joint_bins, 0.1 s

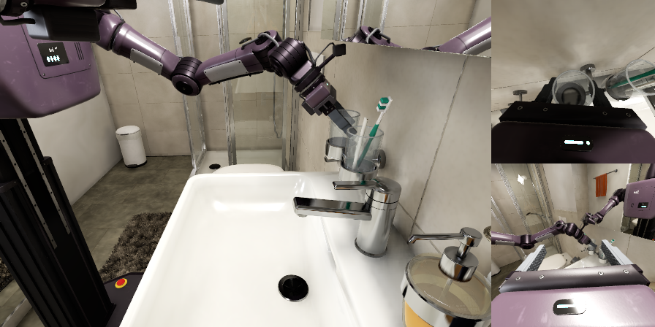R joints -9 54 46 121 -64 38 -110, 440 -272 486, 49 87 -7, 87 -49 -6, 110. L joints 53 10 -38 68 -40 -56 64, 739 24 245, 68 -18 -71, -26 -97 0, 63. Torso joints 762. Camera 530 -563 448, -5 89 -45, 100 4 -4

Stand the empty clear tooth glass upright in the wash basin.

128 128 128 128 128 128 128 255 129 128 129 128 126 127 128 134 128
